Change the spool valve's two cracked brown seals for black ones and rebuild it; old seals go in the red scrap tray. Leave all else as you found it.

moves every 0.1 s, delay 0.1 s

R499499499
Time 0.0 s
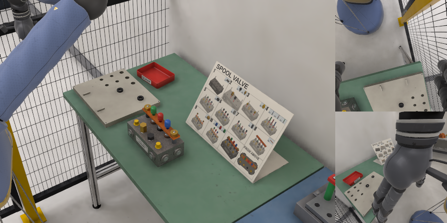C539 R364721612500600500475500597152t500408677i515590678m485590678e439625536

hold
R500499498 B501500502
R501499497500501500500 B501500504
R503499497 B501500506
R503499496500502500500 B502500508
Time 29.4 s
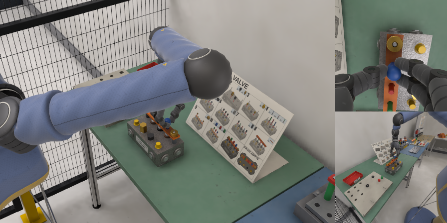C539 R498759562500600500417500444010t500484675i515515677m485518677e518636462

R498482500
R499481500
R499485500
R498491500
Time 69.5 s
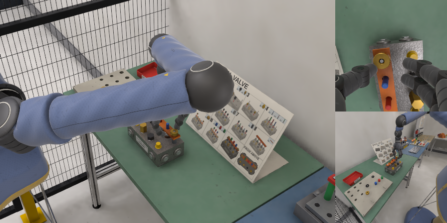C539 R496763554500600500409500459041t500465677i515529678m485529678e520641456

R484499482t500506499e498503483
R496499474t500507499e496505474
R509500472t500505499
R519499478
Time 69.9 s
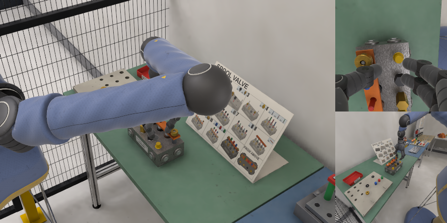C539 R493763546500600500409500458030t500476675i515529678m485529678e518643446

R522499492t500496501
R521499506t500494502
R512499519
R505499526t500495501e503493525
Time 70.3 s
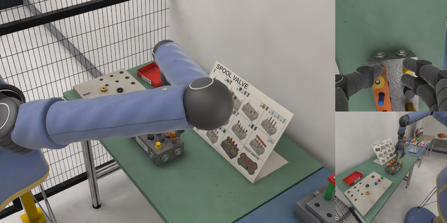C539 R502763546500600500409500459034t500472676i515529678m485529678e519644446

R503499522e503495519
R505500511
Rt500501500
R501499499
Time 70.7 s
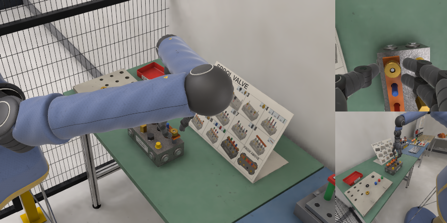C539 R505764552500600500409500459037t500469677i515529678m485529678e519643451

R499498500
hold
hold
hold
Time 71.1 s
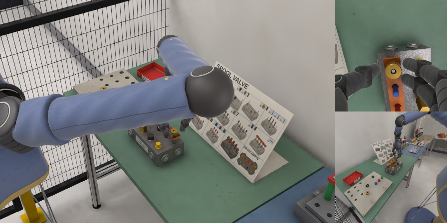C539 R505764553500600500409500459036t500470677i515529678m485529678e519643452

Rt500505500i500495500m500495500
hold
Rt500506500i500495500m500495500
Rt500505500i500495500m500495500
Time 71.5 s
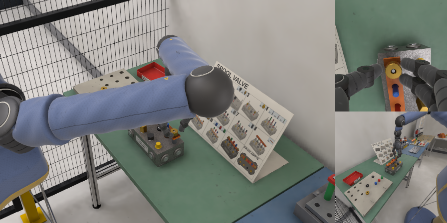C539 R505764552500600500409500459027t500475677i515524678m485524678e519643451

Rt500505500i500495500m500495500
Rt500505500i500495500m500495500
Rt500505500i500495500m500501500
Rt500504498i500497499m500497499
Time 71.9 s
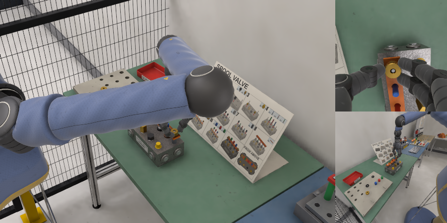C539 R505763552500600500409500459019t500479677i515520679m485522679e519643451

Rt500511496i500492497m500491497
Rt500513494i500490496m500487496
R498499500500492500500m500489496
R498498501500478500500t500513495i500489496m500489496
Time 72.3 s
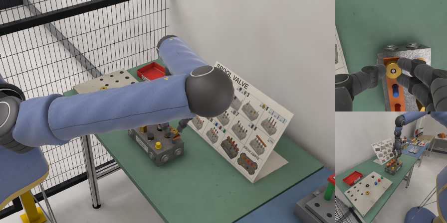C539 R505764552500600500411500455016t500481676i515520678m485520678e519643451

R498498501500476500500t500514495i500488496m500489496
Rt500515494i500486495m500487496e499499499
R499499500500497500500t500517493i500485495m500486495
Rt500516494i500486495m500487496
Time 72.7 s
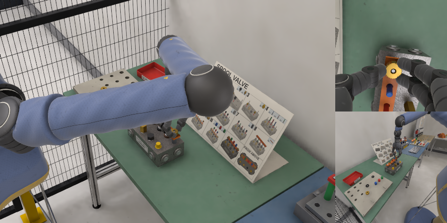C539 R505764553500600500423500437015t500481676i515519678m485519678e519642452

Rt500512495i500489496m500490497
R498496500
R498493500
R498488500
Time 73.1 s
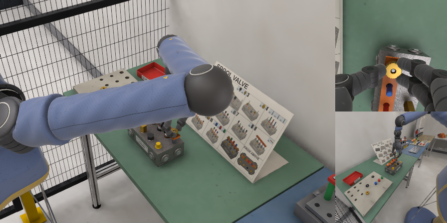C539 R505763553500600500423500437016t500481676i515519678m485520678e519642451

R499482500
R499481500
R498484500t500515494i500488495m500488495
R498490500t500516493i500486495m500487495
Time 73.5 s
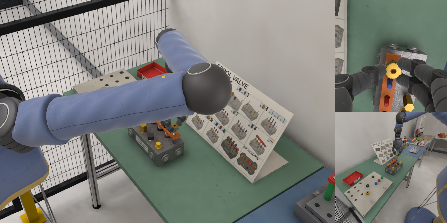C539 R505756552500600500423500437016t500481676i515519678m485519678e518639450

Rt500518492i500485494m500485494
Rm500486495
R499498500
hold
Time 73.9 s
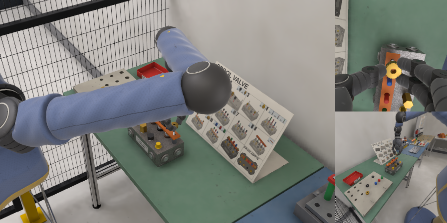C539 R505755553500600500423500437015t500481676i515519678m485519678e517639450

R496498504
R493498511500500499500e501496512
R488498521e501492524
R483498533500501500500e502493536
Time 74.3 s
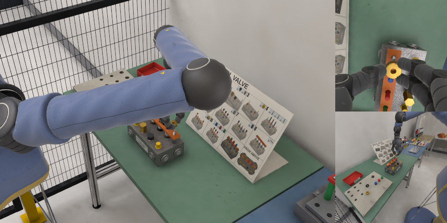C539 R502755557500600500423500437015t500481676i515519678m485519678e518636456

R479498542e502494545
R475498547500501500500e501494551
R474498549e500495553
R474498549501501500500e498497552
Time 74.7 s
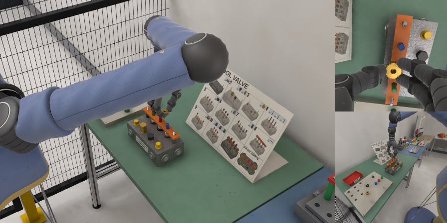C539 R493755577500600499422500438015t500481676i515519678m485519678e517632479

R474499549e496498551
R474501549501501500500e494501552
R475504549e493504552
R475508549501501500500e492507551
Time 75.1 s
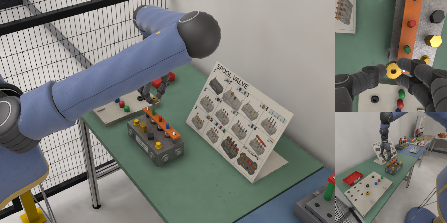C539 R482756598500600499421500439015t500481676i515519678m485519678e514631503

R475511548e491509551
R475512547501501500500e490511549
R475512548501501500500e488512549
R475512549501501500500e485513550
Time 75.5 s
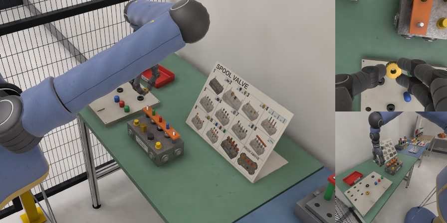C539 R472762620500600499420500441015t500481676i515519678m485519678e508635526

R475512548501501500500e484514548
R475512548501501500500e482515547
R476512547501501500500e480516546
R476512548e477516546
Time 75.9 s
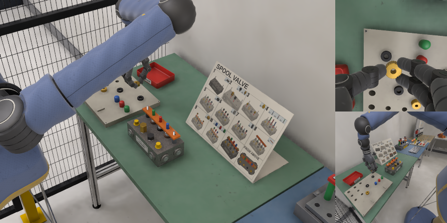C539 R462768641500600499419499442015t500481676i515519678m485519678e500640548

R475512548501501499500e475517546
R475512548e473516544
R476512546501501500500e473517541
R478511543501501500500e473517537
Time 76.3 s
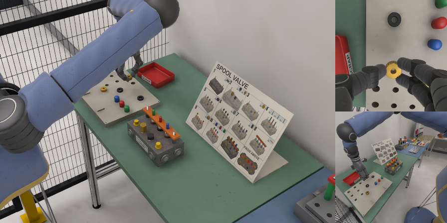C539 R452774662500600499418499443015t500481676i515519678m485519678e487647567

R483508535
R488506524501501499500
R493502513
R496500504
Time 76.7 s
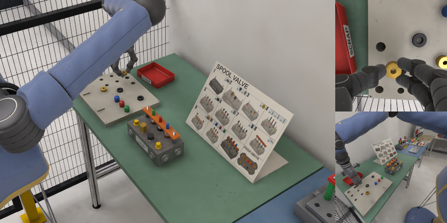C539 R446777673500600499417500444015t500481676i515519678m485519678e479651577

hold
R499499500501500500500
hold
R500502500
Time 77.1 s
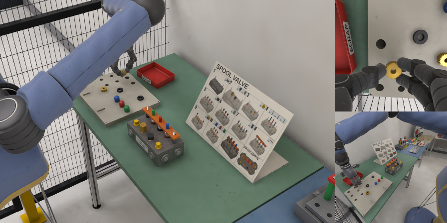C539 R446777673500600500417500444015t500481676i515519678m485519678e479651577

R500507500
R499514500
R499519500
R499519499
